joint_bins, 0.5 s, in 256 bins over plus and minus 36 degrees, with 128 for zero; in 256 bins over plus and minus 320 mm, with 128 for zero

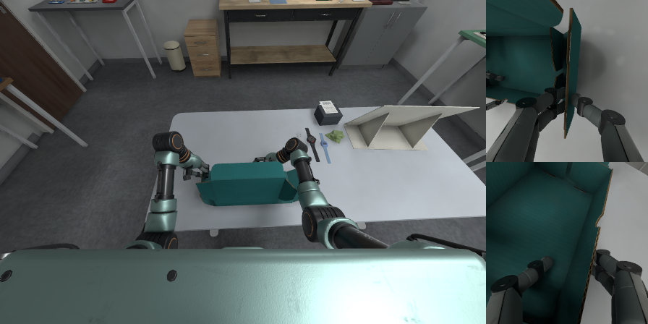R joints 22 -2 63 39 -90 -31, 516 -72 27, -7 65 -76, 87 41 27, 43, tips 0 -29 145, 12 31 147, -12 31 147. L joints 10 1 104 19 -112 -81, 457 173 110, 1 -28 -96, -3 96 -28, 0, tips 0 13 147, 12 -3 145, -12 -3 145. Torso joints 743. Base. Head 0 57. Camera 118 -2 741, 54 0 -84, 0 -100 0

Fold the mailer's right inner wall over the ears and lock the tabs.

128 128 128 128 128 128 109 128 128 128 128 128 128 128 128 128 126 138 123 133 135 125 1 128 129 128 128 129 127 128 129 127 128 128 128 128 128 128
